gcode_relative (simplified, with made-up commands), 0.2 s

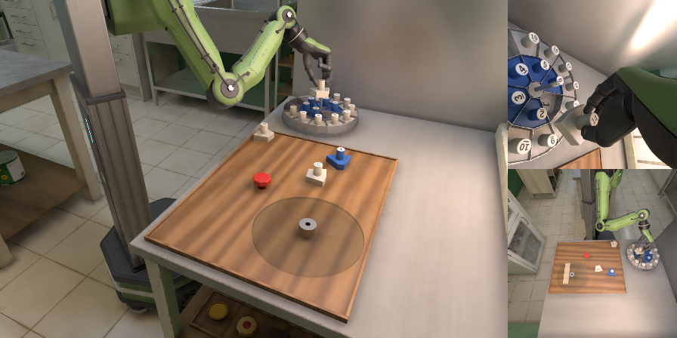R 489 -373 166, -6 -46 -88, 99 -13 0, 16, tips 15 31 124, 24 62 125, 6 62 125, -10 43 56. Base. Camera -289 -1177 568, 45 70 -56, 84 -55 -1

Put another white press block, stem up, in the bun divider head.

G91 G1 X0.5 Y0.8 Z-0.3 A0.0 B0.0 C0.0 S1.1
M100 (base) 0.0 0.0 4.3
